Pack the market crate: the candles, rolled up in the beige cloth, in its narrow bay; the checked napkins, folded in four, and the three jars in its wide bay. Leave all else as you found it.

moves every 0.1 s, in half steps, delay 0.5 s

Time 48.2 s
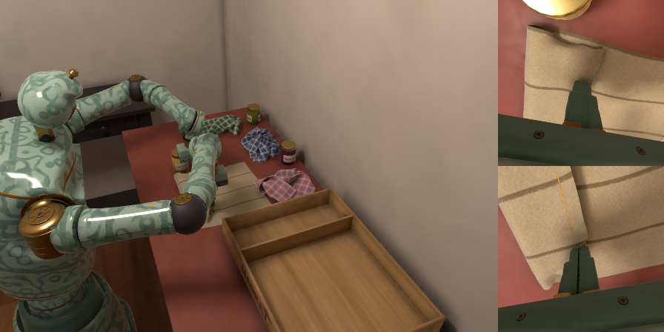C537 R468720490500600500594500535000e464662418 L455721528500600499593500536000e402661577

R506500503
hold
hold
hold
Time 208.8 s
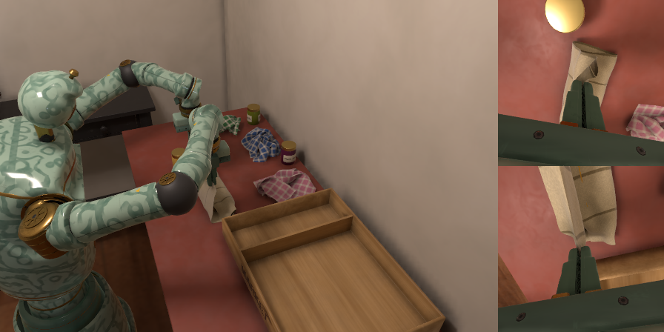C537 R472696487500600500593500536003e460645416 L455695533499600500593501536002e399648576

R527552510 L529558511
R518550508 L521556508
R512546505 L515550505
R505538501 L505542501
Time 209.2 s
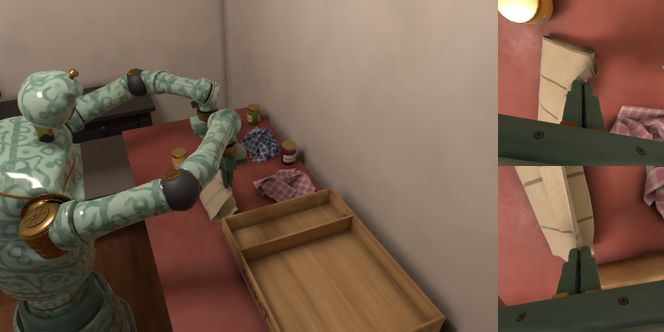C537 R484704492500600500593500536003e461650424 L468703538499600500593501536002e406656571

R500530500500500500500 L502534499
R497528499 L498528501
R497524499 L497524499
R499516498 L497516499
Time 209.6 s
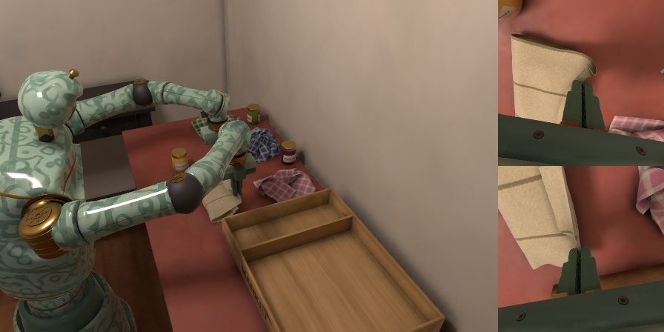C537 R490714494500600500593500536003e462657427 L474714540499600500593500536002e408664568

hold
hold
L500498500
hold
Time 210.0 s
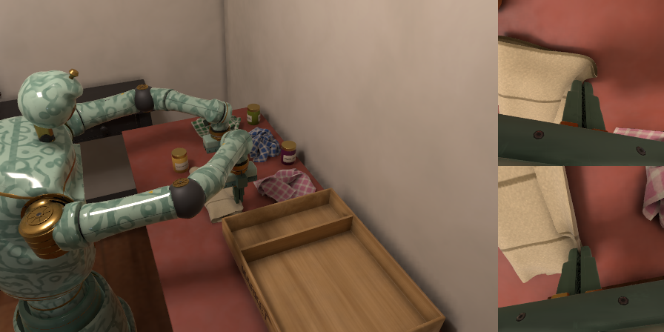C537 R490721494500600500593500536003e462660428 L475721540500600500593500536002e408668569

hold
hold
hold
hold
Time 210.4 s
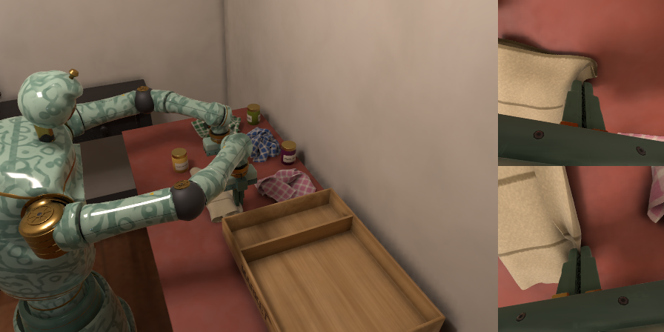C537 R490722494500600500593500536003e462661428 L474723540500600500593500536002e408668569

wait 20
R503504501 L500504500
R505508501 L503508501
R506512503 L505512501
R506512503 L505510501
L501506502
hold
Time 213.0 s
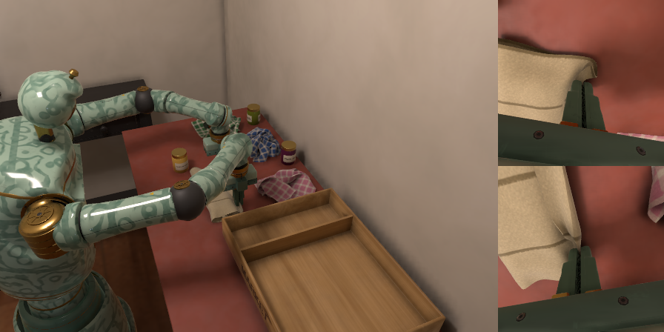C537 R490722494500600500593500536003e462661428 L475723540500600500593500536002e408669568

R499502498
L500500500
hold
hold
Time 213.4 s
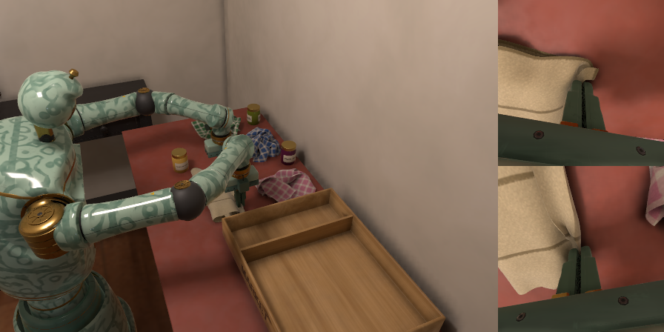C537 R492724495500600500593500536003e462662429 L476725540500600500593500536002e409670568

R503502501500500500521 L503498501500500500522
R507504500 L506500503
R508504502 L509502504
R508502502 L508502502
R506500503 L508500502
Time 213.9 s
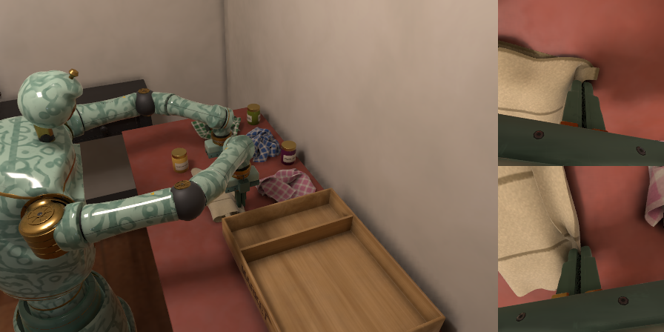C537 R492724495500600500593500536003e462662429 L476725540500600500593500536002e409670568

R509502504 L509500504
R515500505 L515500505
R517498506 L518500508
R518498508 L520498507
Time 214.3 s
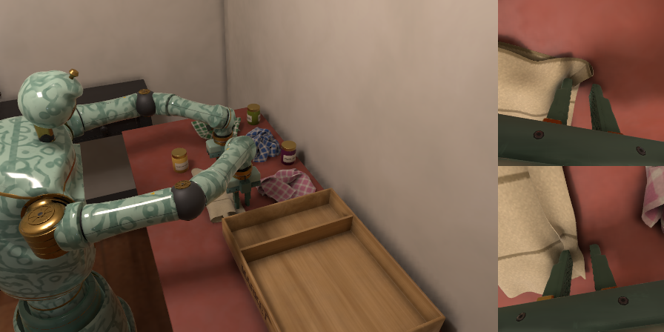C537 R493725495500600500593500536024e462663431 L477726541500600500593500536024e410671566

R519498509 L520498507
R521498508 L520498507
R520494507 L519494509
R512476505 L509476507
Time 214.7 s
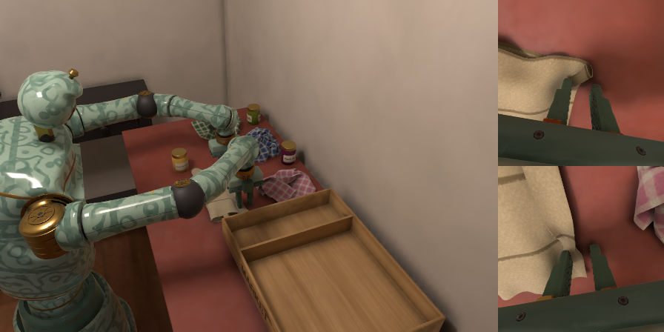C537 R496725496500600500593500536024e461663433 L480726542500600500593500536024e412671563

R503454501 L499454505
R497440499 L491440505
R496442498 L491442505
R499462498 L495462503
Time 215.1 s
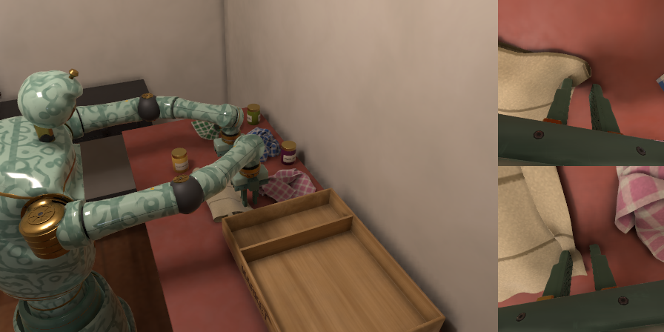C537 R500725498500600500593500536024e459664439 L484726544499600500593501536024e414671558

R499486498
hold
hold
hold
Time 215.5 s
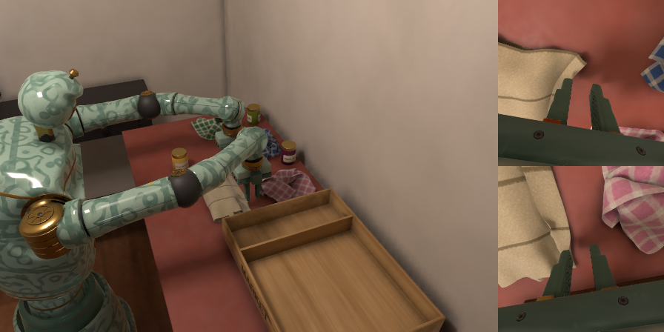C537 R501716498500600500593500536024e459658439 L484717545500600500593500536024e413666559

R487492498500500500540 L479482512490500494540
R477486497500500500540 L459466524481500491540
R468480498500500500540 L446458534475500489540
R468480498500500500540 L445458532474500492540
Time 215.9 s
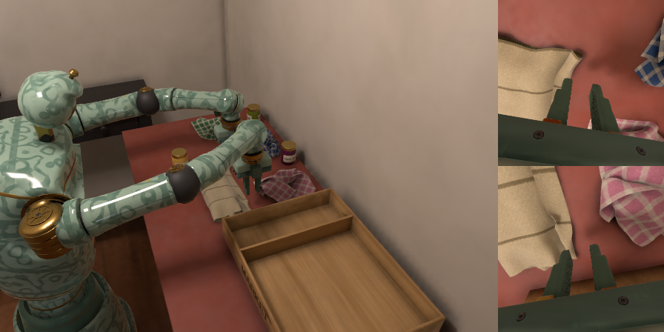C537 R501713498500600500593500536024e459657439 L484714545500600500593500536024e413665559

R472482496500500500532e505494481 L446458531474500492526
R472484496 L446458531474500492500
R472482496 L446458531473500490500
R469482499 L448460530474502492500
